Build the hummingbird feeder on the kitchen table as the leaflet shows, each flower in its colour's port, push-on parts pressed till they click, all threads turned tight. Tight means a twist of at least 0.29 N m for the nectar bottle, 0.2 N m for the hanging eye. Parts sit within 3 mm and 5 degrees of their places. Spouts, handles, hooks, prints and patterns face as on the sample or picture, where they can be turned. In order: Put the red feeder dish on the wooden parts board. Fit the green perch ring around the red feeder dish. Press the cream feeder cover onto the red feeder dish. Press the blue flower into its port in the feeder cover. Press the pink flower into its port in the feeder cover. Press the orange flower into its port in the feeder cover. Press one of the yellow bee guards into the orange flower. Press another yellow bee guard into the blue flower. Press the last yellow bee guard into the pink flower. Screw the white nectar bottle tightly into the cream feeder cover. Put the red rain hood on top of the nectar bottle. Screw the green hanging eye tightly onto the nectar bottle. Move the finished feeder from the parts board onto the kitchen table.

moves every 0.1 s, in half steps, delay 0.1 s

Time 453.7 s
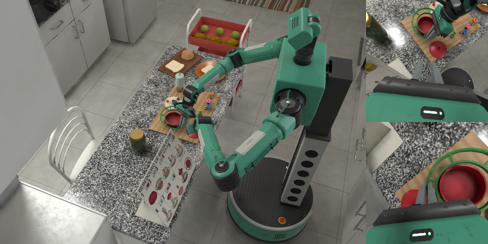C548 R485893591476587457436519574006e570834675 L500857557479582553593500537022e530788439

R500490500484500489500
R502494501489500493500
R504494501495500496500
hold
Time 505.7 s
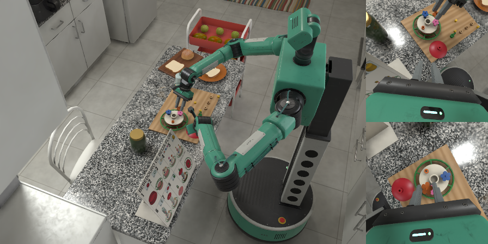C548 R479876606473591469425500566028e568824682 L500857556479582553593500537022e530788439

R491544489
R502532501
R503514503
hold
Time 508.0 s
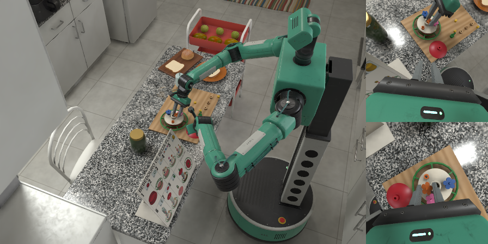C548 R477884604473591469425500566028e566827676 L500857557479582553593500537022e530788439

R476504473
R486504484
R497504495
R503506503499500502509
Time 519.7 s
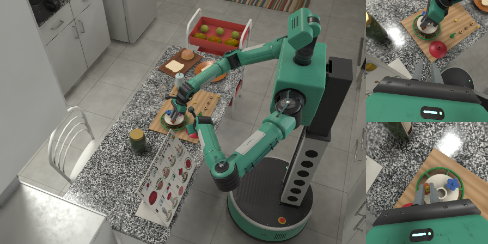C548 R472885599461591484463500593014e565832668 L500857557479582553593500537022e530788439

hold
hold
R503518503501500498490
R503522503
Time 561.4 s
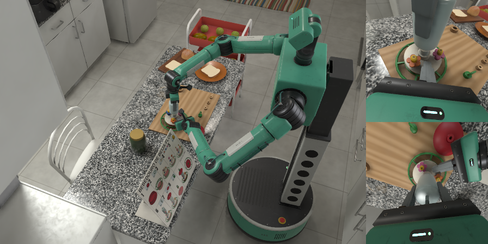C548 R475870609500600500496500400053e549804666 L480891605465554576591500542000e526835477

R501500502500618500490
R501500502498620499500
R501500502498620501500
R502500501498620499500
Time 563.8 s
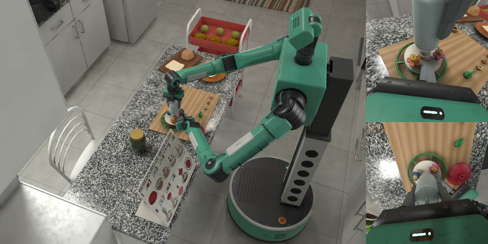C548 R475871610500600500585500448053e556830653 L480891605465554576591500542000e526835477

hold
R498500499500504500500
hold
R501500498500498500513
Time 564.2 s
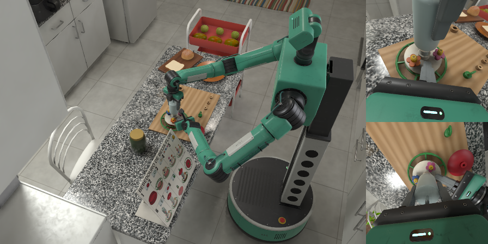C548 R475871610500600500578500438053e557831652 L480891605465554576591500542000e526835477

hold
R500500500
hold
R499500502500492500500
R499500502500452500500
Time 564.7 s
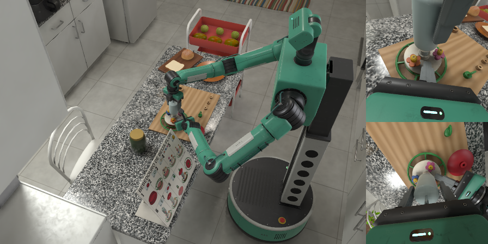C548 R475871609500600500579500439066e557831652 L480891605465554576591500542000e526835477

R501500502500408500500
R501500502500386500500
R499500502500382500500
R499500502500380500500
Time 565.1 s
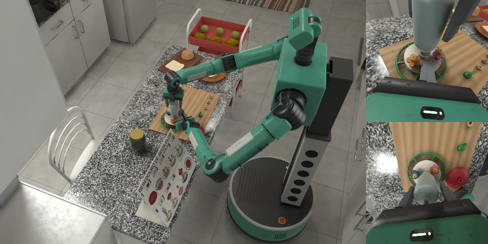C548 R475871609500600500600500500066e555826657 L480891605465554576591500542000e526835477

R500498500500380500500e492478512
R502500501501382498500
R502500501501382498500
R499500502500380500500
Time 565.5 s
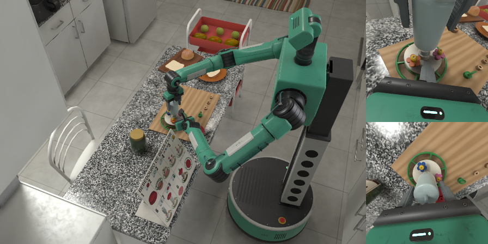C548 R475871609501600500564500577066e553821660 L480891605465554576591500542000e526835477

R499500502500380500500
R499500502500382500500
R499498502500382500500
R500500500500382500500e495484505
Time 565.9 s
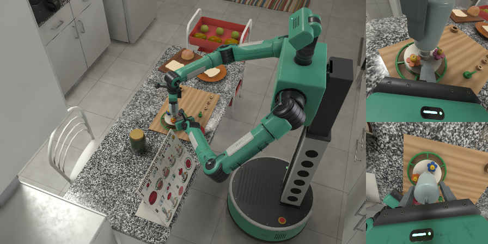C548 R475871609500600500482500598066e552815663 L480891605465554576591500542000e526835477

R500500500500380500500
R502500501501380498500
R499498502501382498500
R499500502500382500500
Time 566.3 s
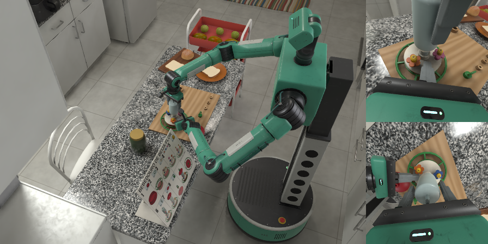C548 R475870609500600500413500549066e551811664 L480891605465554576591500542000e526835477

R499500502500380500500e497488503
R502500501501380498500
R500500500501380498500
R500500500500382500500
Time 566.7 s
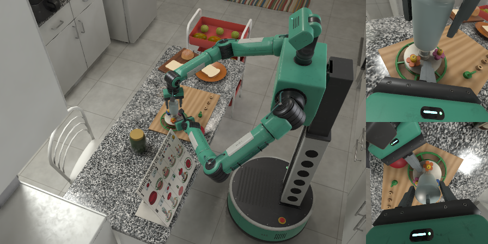C548 R475871609500600500403500475066e550809665 L480891605465554576591500542000e526835477

R499500502500382500500
R501500502501380498500
R499500502501380498500
R500500500501382498500e499494498
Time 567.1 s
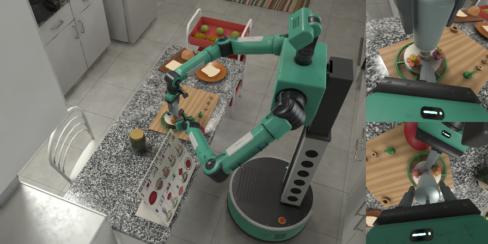C548 R475871609500600500457500410066e549805666 L480891605465554576591500542000e526835477

R502500501500390500500
R501500502500430500500
R499500502500472500500
R500500500
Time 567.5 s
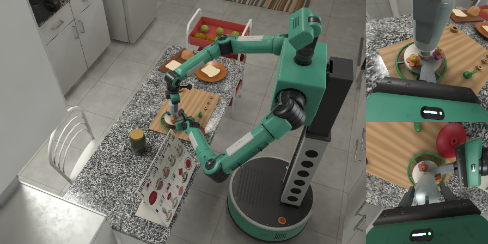C548 R475871610500600500530500405066e549803666 L480891605465554576591500542000e526835477

hold
hold
R499500502500502500460
R499500502500510500460
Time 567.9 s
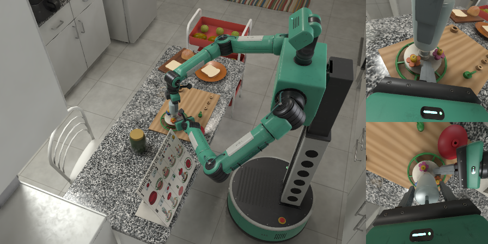C548 R475871609500600500531500405065e549803666 L480891605465554576591500542000e526835477

R499500502500550500460
R500500500500592500490
R500500500500614500490
R502500501500614500490
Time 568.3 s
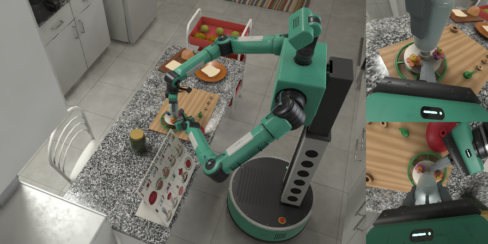C548 R475871609500600500475500403053e549805666 L480891605465554576591500542000e526835477

R501500502500588500500
R501500502498558499500
R501500502498542499500
R502500501500538500500
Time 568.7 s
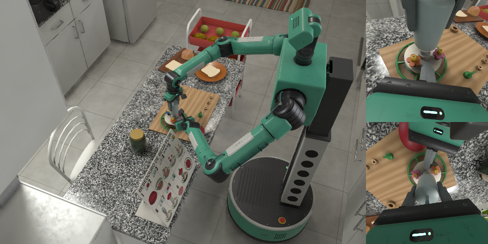C548 R475871609499600500431500427053e550806666 L480891605465554576591500542000e526835477

R502500501500538500500
R501500502498544499500
R501500502498572499500e504518495
R502500501498602499500
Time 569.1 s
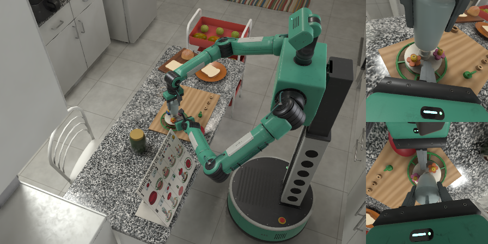C548 R475871609500600500409500458053e550808665 L480891605465554576591500542000e526835477

R502500501498616499500
R500500500498614499500
R502500501498586499500
R502500501498558499500
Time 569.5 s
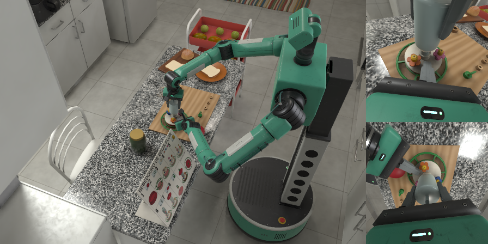C548 R475871610500600501406500533053e551811664 L480891605465554576591500542000e526835477

R502500501498542499500
R502500499498540499500
R502500499498538501500
R502500499498544501500
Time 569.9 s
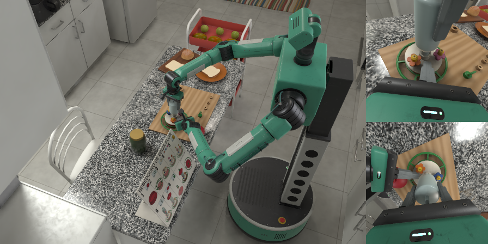C548 R475871610500600501420499560053e551812664 L480891605465554576591500542000e526835477

R502500499496572501500
R501500498496596501500e506522491
R501500498498582501500
R501500498498556501500
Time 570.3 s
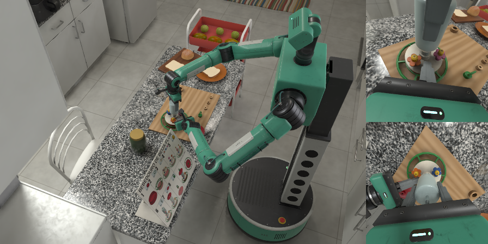C548 R475871610500600501465499594053e552815662 L480891605465554576591500542000e526835477

R502500499496542501500
R502500499496540501500
R501500498498540501500
R501500496498544501500
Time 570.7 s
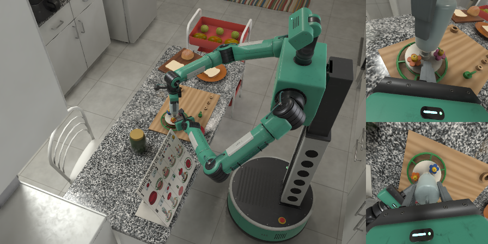C548 R475871610501600501495499600053e552817662 L480891605465554576591500542000e526835477

R501500498498570501500
R501500498497600503500
R501500498497616503500e510530486
R501500496497618503500
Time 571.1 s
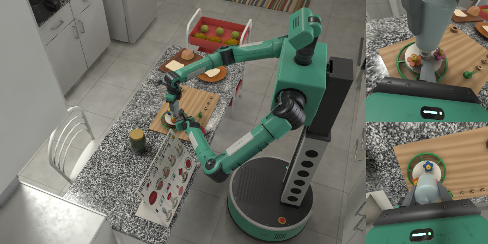C548 R475871610501600501557499582053e553820660 L480891605465554576591500542000e526835477

R499500498497618503500
R499502498498618501500
R499502498497620503500
R499500496499620504500
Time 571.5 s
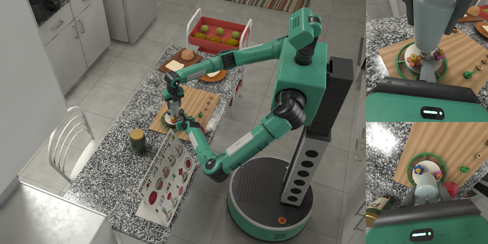C548 R476871610501600500600499509053e555826657 L480891605465554576591500542000e526835477

R499500498499620502500e509530474
R499500498498610501500
R498500499499570502500
R499500498499526502500
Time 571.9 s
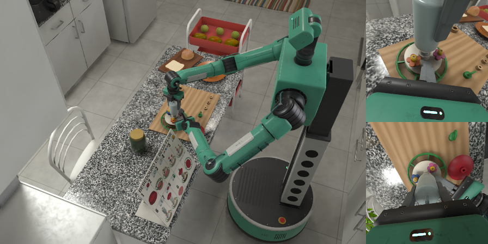C548 R476871610500600500582500443053e556830653 L480891605465554576591500542000e526835477

hold
R499500498500500500500
hold
hold
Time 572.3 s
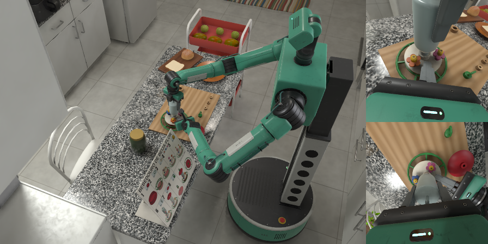C548 R475871610500600500579500439053e557831653 L480891605465554576591500542000e526835477

R500500500
hold
hold
hold
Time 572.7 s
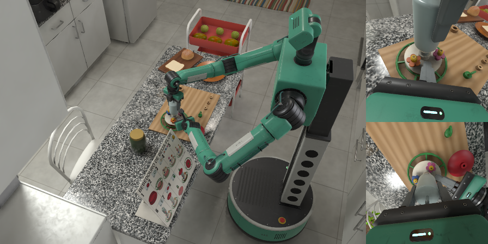C548 R475871610500600500579500439053e557831653 L480891605465554576591500542000e526835477

hold
R500500500
hold
hold
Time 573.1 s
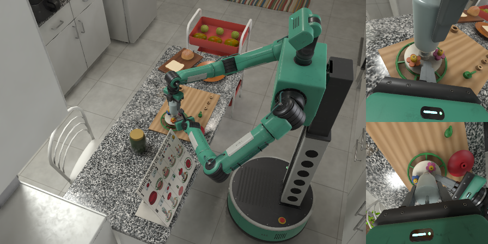C548 R476871610500600500579500439053e557831653 L480891605465554576591500542000e526835477

hold
hold
R500500500500500500513
hold
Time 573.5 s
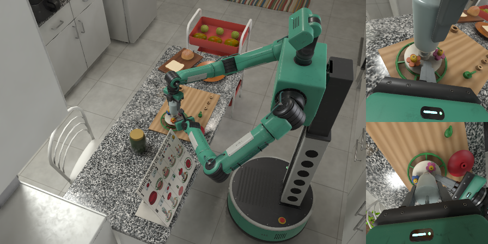C548 R475871610500600500579500439055e557831653 L480891605465554576591500542000e526835477

R498500499
hold
R499500502500498500500
R501500502500462500500
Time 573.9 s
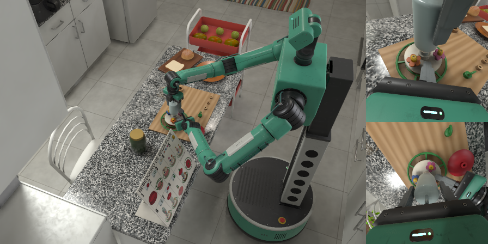C548 R475871609500600500579500439066e557831653 L480891605465554576591500542000e526835477

R501500502500414500500
R499500502500388500500
R499500502500382500500
R501500502501382498500
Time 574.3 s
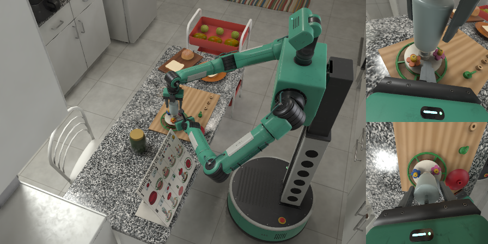C548 R475871609500600500600500496066e555827656 L480891605465554576591500542000e526835477

R500498500501380498500
R500500500500380500500e493480511
R499500502500382500500
R501500502500382500500
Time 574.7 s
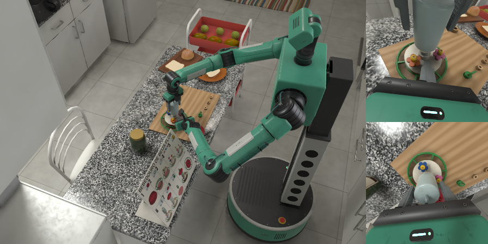C548 R475871609500600500558500581066e553821660 L480891605465554576591500542000e526835477

R499498502500380500500
R500500500501380498500
R499500502501382498500
R501500502500382500500e495486505
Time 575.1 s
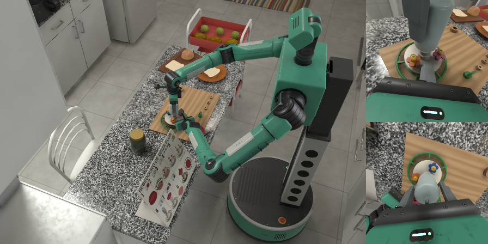C548 R475871609500600500486500599066e552817662 L480891605465554576591500542000e526835477

R501500502500382500500
R500500500500380500500
R500500500501380498500
R500500500501380498500
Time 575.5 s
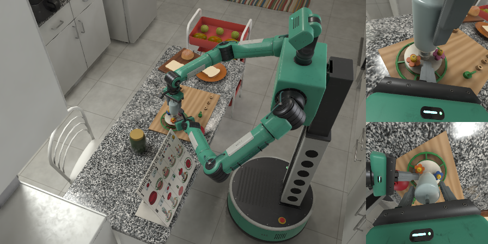C548 R475871609500600500410500543066e551812664 L480891605465554576591500542000e526835477

R500500500501382498500
R499498502500382500500
R499500502500380500500e497490503
R501500502501380498500
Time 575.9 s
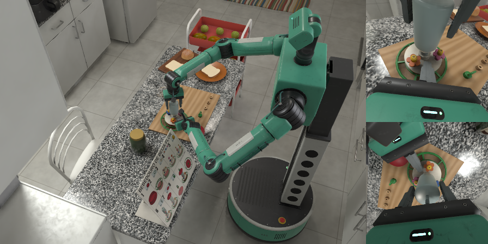C548 R475871609499600500409500458066e550808665 L480891605465554576591500542000e526835477

R501500502501382498500
R500500500501382498500
R500500500501380498500
R500498500500380500500
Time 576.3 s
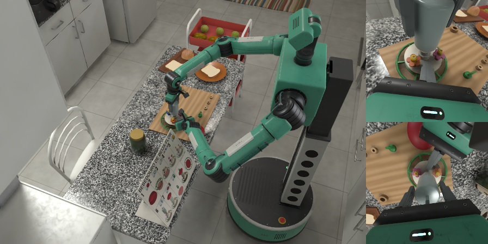C548 R475871609500600500474500403066e549805666 L480891605465554576591500542000e526835477

R499500502500384500500
R501502502501420498500
hold
R500500500500494500500
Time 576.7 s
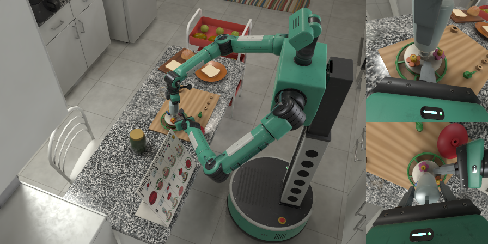C548 R475871609500600500531500405066e548803666 L480891605465554576591500542000e526835477

hold
hold
hold
R499500502500500500460
R499500502500508500460
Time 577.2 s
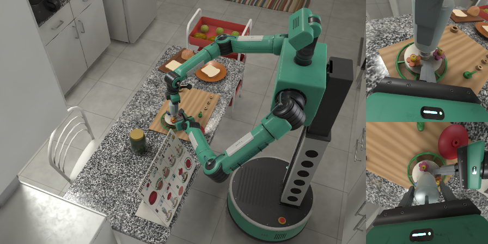C548 R475871609500600500531500405066e548803666 L480891605465554576591500542000e526835477

R500500500500550500460e505512497
R500500500500588500490
R500500500500492500490 L500500500500500500500
R499500502500450500490
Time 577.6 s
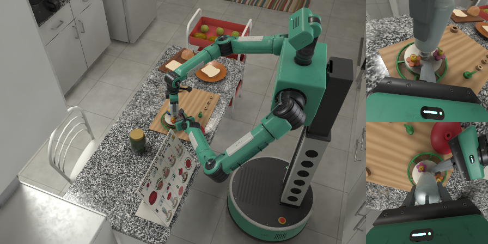C548 R475871609500600500497500400054e549804666 L480891605465554576591500542000e527835477

hold
hold
hold
hold
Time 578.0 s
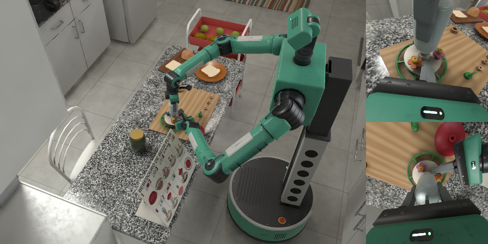C548 R475871609500600499520499402054e549804666 L480890605465554577591500542000e526835477

hold
R502510501 L504512501
R502520501 L504522501
R504526501504500501500 L504530499e510518509
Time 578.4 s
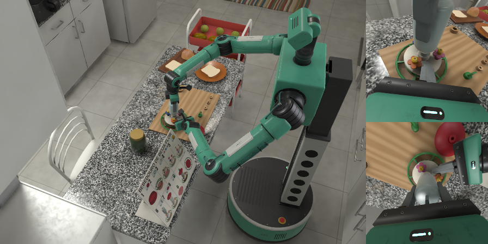C548 R475871609500600500520500402054e549804666 L480891605465553577591500542000e527835477

R503532503 L501536496e512522509
R503534503 L499538496
R503534503
hold
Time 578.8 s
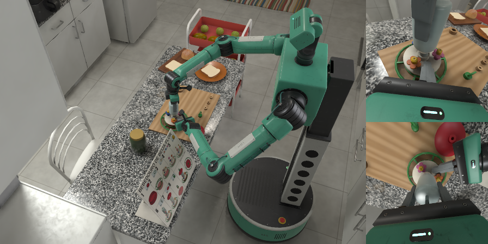C548 R475872609500600500520500402054e548804665 L480891605464551578591501541000e529838478

hold
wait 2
R503534503502508501500
R503534503502516501500
R503534505502522501500
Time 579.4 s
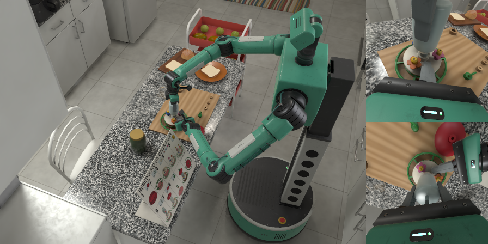C548 R475872609500600500517500401054e548804665 L480891605464550578591501541000e529839478

R503534505502524501500
R503534505502518501500
R501534502502512499500
R501534502502510499500
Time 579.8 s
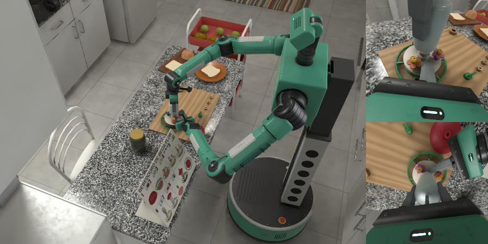C548 R475872609500600500505500400054e548804665 L480891605464550578591501541000e529839478

R501534502502510501500
R501534502502510501500
R498504501500500500500 L498502501500500500500
hold
